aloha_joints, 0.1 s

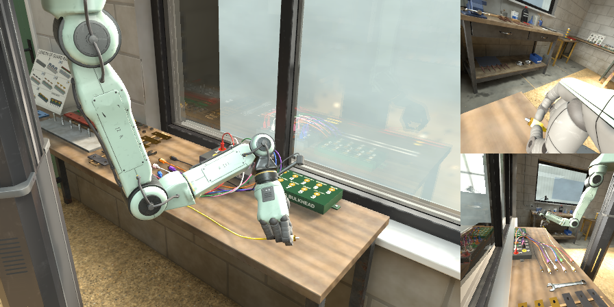R joints -14 6 101 -46 -111 117, 522 -55 56, 30 -16 -94, -38 -93 4, 1, tips 22 40 128, 25 67 131, 8 54 78, -14 51 69. Torso joints 686. Base. Camera 182 -883 742, 19 88 -44, 98 -21 0
[-0.251, 0.100, 1.758, -0.800, -1.939, 2.047, 0.01, 0.022, 0.040, 0.128, 0.025, 0.067, 0.131, 0.008, 0.054, 0.078, -0.014, 0.051, 0.069, 0.686, 0.000, 0.000, 0.000]

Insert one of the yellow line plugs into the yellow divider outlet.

[-0.335, 0.044, 1.916, -0.842, -1.918, 1.771, 0.00, 0.024, 0.052, 0.123, 0.027, 0.056, 0.125, 0.008, 0.054, 0.077, -0.014, 0.052, 0.068, 0.686, 0.000, 0.000, 0.000]
